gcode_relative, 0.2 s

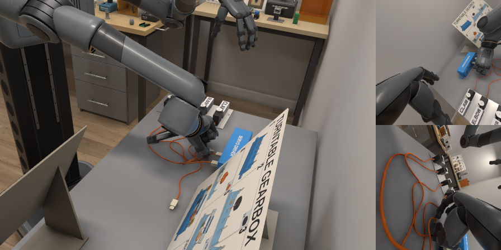R 621 155 10, 33 36 -87, -63 77 9, 0, tips 16 33 108, 25 55 110, 6 44 65, -13 41 58. L 492 355 245, 0 0 -100, -100 0 0, 96, tips 17 13 122, 29 -106 123, 6 -107 125, -18 -107 121. Base. Camera 1064 -432 564, -56 62 -55, 71 70 8

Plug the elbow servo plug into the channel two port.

T1 G91 G1 X-2.1 Y1.7 Z10.8 A1.3 B-1.6 C-3.8 S0.0
T1 M100 (thumb) -0.3 1.3 -0.4
T1 M100 (middle) 0.0 1.0 -1.5
T1 M100 (ring) -0.1 0.9 -1.3
